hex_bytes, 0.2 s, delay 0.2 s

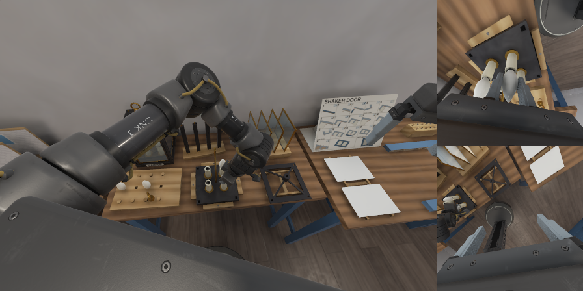R 392 268 215, 0 100 0, 97 0 -25, 110. L 27 644 324, -29 94 17, -54 -1 -84, 30. Base. Head 14 52. Camera 774, 0 79 62, 100 0 0

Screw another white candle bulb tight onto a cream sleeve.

80080080080080080000080B80C7FD9EC7EAD43C4A800800800800800
